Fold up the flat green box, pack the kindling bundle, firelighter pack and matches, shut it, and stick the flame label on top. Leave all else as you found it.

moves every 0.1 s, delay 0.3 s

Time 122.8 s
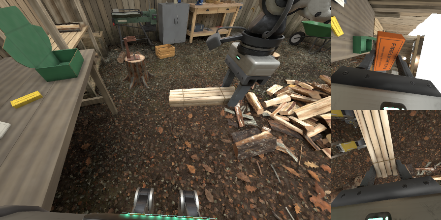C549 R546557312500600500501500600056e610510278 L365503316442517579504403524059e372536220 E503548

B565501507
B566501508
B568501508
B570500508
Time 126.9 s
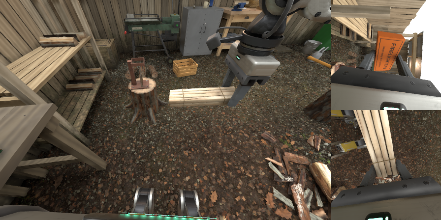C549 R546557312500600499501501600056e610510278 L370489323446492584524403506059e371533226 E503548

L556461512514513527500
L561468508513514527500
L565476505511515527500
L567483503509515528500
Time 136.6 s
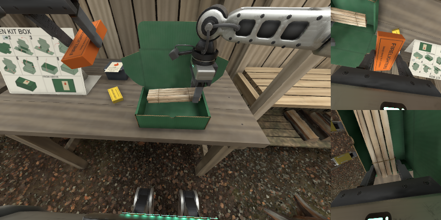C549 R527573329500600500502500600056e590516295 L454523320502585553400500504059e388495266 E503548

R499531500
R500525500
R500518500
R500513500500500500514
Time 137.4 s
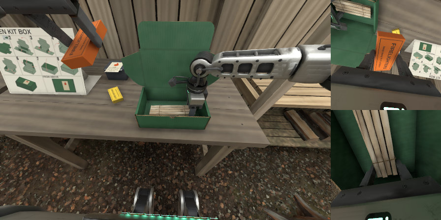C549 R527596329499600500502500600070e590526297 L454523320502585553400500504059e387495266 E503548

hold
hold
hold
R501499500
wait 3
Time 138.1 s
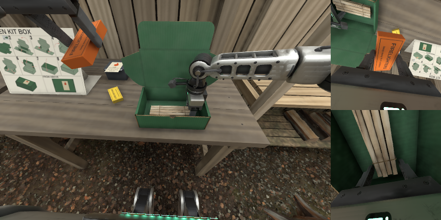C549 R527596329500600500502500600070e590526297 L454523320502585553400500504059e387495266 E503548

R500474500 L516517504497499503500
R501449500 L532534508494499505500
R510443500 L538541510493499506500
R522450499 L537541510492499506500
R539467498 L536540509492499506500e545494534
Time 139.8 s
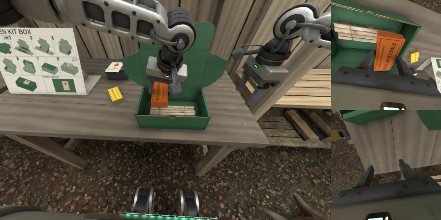C549 R572569327500600500502500600070e617518271 L495568331479594526403478501059e438498302 E503548

L499518500
L498536501
L499538500
L500529499
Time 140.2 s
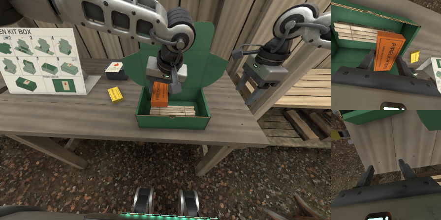C549 R572569328500600500502500600070e617518271 L495569331479594526403478501059e438500302 E503548

L500521499
L500515500500500500513
L500507500
hold
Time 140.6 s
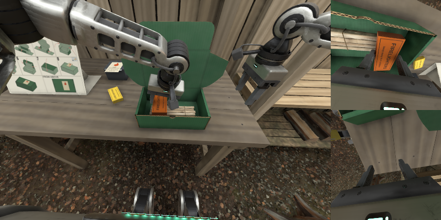C549 R572569328500600500502500600070e617518271 L494585331479594526403477501059e440507305 E503548

hold
hold
hold
hold
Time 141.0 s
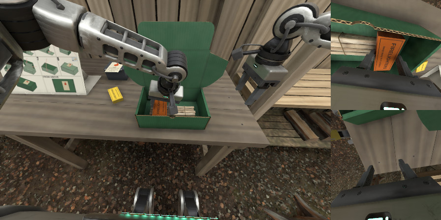C549 R572569328500600500502500600070e617518271 L494587331479594526403477501071e440508305 E503548

hold
L500476501
L497454501e491474489
L482455501501497499500
L466469502501493497503
L454487504501491496500
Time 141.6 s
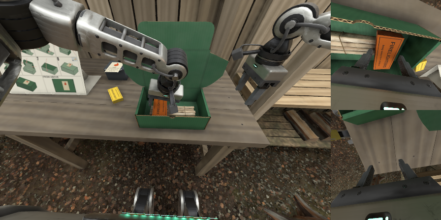C549 R572570327500600500502500600070e617519271 L494580331479594526403478501072e438502303 E503548

R500500500 L448501504501490496500
L446506504501490497500
L445506504501490497504
L445506504501489496500e455509476
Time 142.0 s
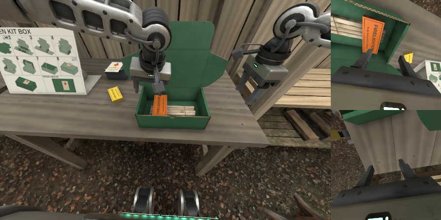C549 R572569328500600500502500600070e617518271 L478569332480595526402482490075e419499297 E503548

L445507504501489496500e458510473
L446507506501489496500
L449507512501489496505
L462507527501488496500
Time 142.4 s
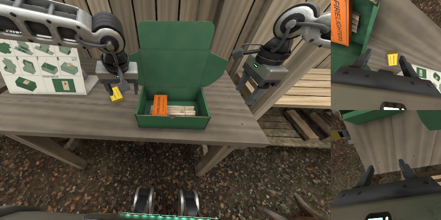C549 R572569327500600500502500600070e617518271 L454572333482595524404489474079e399503286 E503548

L478508541501487496500
L494507551501488496500
L504505551501490497500e528502528
L506502532501494498500e521499519
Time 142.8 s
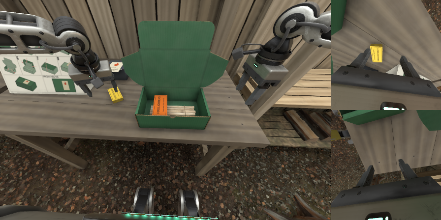C549 R572569327500600500502500600070e617518271 L433575345485596522411497455084e392509282 E503548

L504500511501498499503
hold
hold
hold
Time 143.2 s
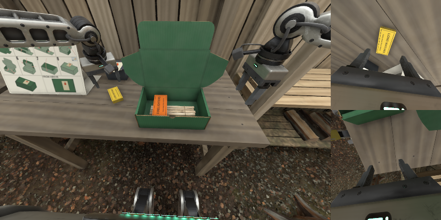C549 R572570327500600500502500600070e617518271 L434577359486597521416500446085e399510290 E503548

hold
hold
L501499500
hold
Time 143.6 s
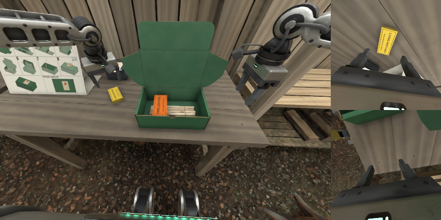C549 R572569327500600500502500600070e617518271 L434577359486597522416500446087e400510290 E503548

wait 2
L498519502500502500500
L496537504500504500500
L496540504
L499532502
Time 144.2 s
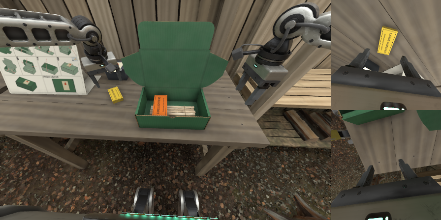C548 R572569328500600500502500600070e617518272 L434580359487597522415500448087e400511291 E503548

L501524500
L500517500500500500494
L499508500
L500502499500500500494
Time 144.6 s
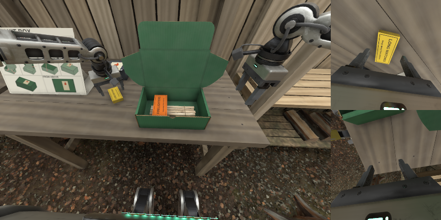C549 R572569327500600500502500600070e617518271 L434594360487597522414500450087e400518293 E503548

hold
L500500500500500500494
hold
L500500500500500500494
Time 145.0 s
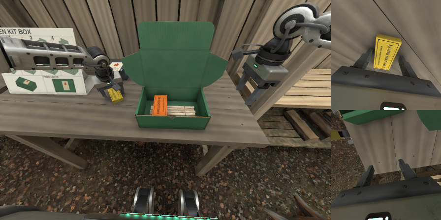C549 R572569327500600500502500600070e617518271 L434597360487597522414500450075e400519293 E503548

hold
L500499500500500500494
hold
L500500500500500500494
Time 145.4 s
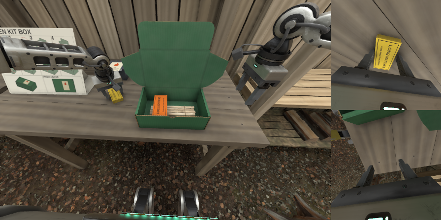C549 R572569327500600500502500600070e617518271 L433597360487597522414500450063e400519293 E503548

hold
L499500500500500500494
hold
L500500500500500500494
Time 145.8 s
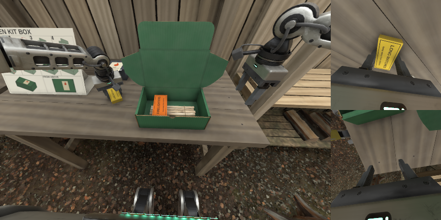C549 R572569327500600500502500600070e617518271 L433597360487597522414500450052e400519293 E503548

hold
hold
L500476500
L501452497e496477491
L504447484500502500500
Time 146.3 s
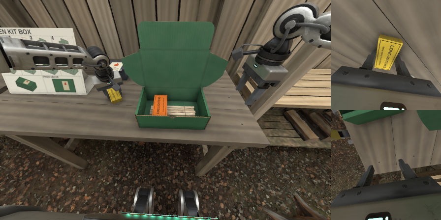C549 R572569327500600500502500600070e617518271 L433597360487597522414500450051e400519293 E503548

L507455470500505500500
L509462461499507500500
L511467455499507500500
L518472454499508500500
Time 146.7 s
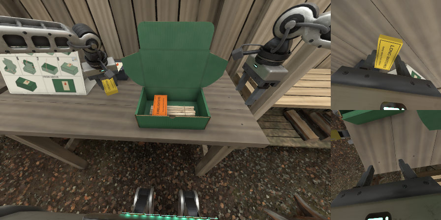C549 R572570327500600500502500600070e617518271 L435576353488596523412501453051e396509286 E503548

L525476458499509500500e496487487
L539485470499509500500e511484503
L551496483499509500500e525485519
L557504493499509500500e535487528
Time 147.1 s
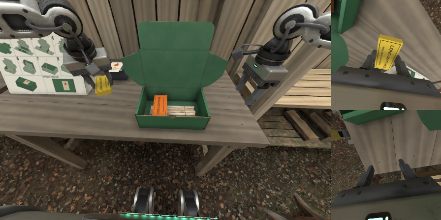C549 R572569327500600500502500600070e617518271 L445561333491597525406500466051e390504278 E503548

L557507498500508500500e540490529
L558507501501508499500e544494528
L558507501500508499500e545496525
L557507501500508499500
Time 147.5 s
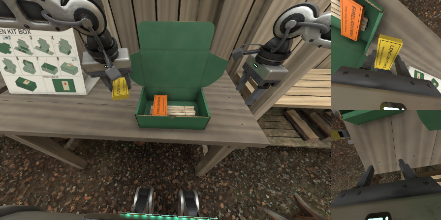C549 R572569327500600500502500600070e617518271 L467563330493597525403499477051e405498288 E503548

L557507501500508499500
L557508500500507500500
L557508500501507500500
L557507501501508499500
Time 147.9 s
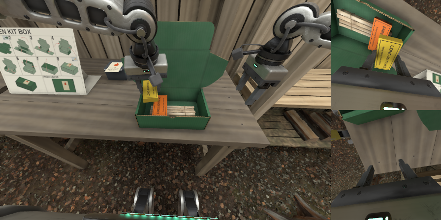C549 R572569327500600500502500600070e617518271 L492566330497597525401500489051e426498299 E503548

L553506501501508499500
L533504501
hold
hold
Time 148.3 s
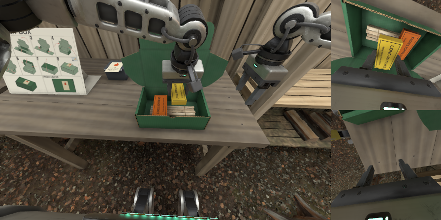C549 R572569327500600500502500600070e617518271 L517569330500597526400500500051e448501303 E503548

hold
L500500500
hold
hold
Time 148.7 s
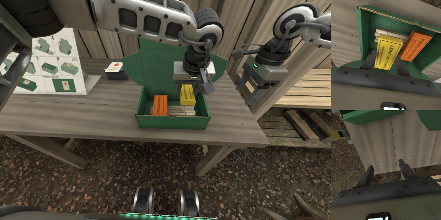C549 R572569327500600500502500600070e617518271 L520570331501596526400500501051e450502303 E503548

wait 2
L500518500
L501536500500501500500e506514505
L501538500e507515505
L500529500500500500500e505513504
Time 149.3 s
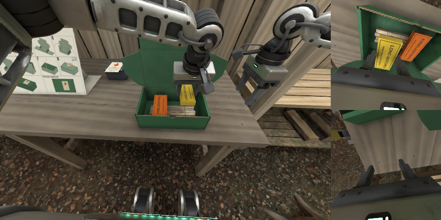C548 R572569328500600500502500600070e617518272 L520573331500596526400500501051e450503304 E503548

L500521499
L500515500500500500516
L500508500
hold
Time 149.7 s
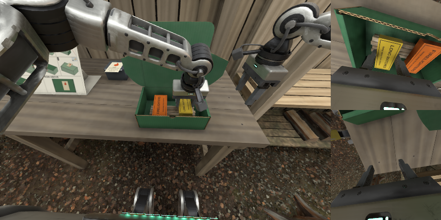C549 R572569327500600500502500600070e617518271 L520587330501597526400500501051e453509306 E503548

hold
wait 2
R492482513501501513497 L499473500
R485463527501503526494 L497447500500501500500
R483456531501503530500 L486443500501508498500
